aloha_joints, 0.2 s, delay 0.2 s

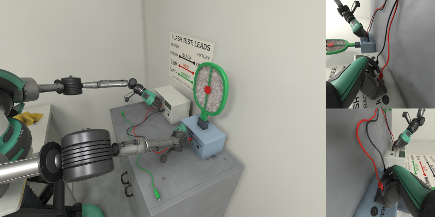R joints 103 17 -142 55 -151 -22 -152, 722 -96 946, 73 1 -68, -2 100 -1, 11, tips 18 28 107, 18 65 108, 7 43 68, -10 41 60, -22 40 55. L joints 72 35 -68 45 119 -46 -122, 725 246 946, 72 -1 -69, 1 100 0, 11, tips 17 -29 107, 17 -65 108, 6 -45 69, -10 -42 59, -22 -39 55. Torso joints 300. Base. Camera 349 -562 1507, 38 75 -54, 89 -45 0
[1.262, 0.615, -1.189, 0.790, 2.073, -0.796, -2.123, 0.12, 0.017, -0.029, 0.107, 0.017, -0.065, 0.108, 0.006, -0.045, 0.069, -0.010, -0.042, 0.059, -0.022, -0.039, 0.055, 1.805, 0.295, -2.478, 0.956, -2.641, -0.378, -2.661, 0.12, 0.018, 0.028, 0.107, 0.018, 0.065, 0.108, 0.007, 0.043, 0.068, -0.010, 0.041, 0.060, -0.022, 0.040, 0.055, 0.300, 0.000, 0.000, 0.000]

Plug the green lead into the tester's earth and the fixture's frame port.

[1.289, 0.655, -1.252, 0.848, 2.108, -0.768, -2.091, 0.10, 0.017, -0.030, 0.107, 0.017, -0.066, 0.108, 0.007, -0.043, 0.074, -0.010, -0.040, 0.065, -0.021, -0.039, 0.058, 1.838, 0.311, -2.482, 1.003, -2.641, -0.359, -2.656, 0.10, 0.018, 0.029, 0.106, 0.017, 0.065, 0.107, 0.007, 0.044, 0.073, -0.010, 0.041, 0.065, -0.021, 0.039, 0.058, 0.300, 0.000, 0.000, 0.000]
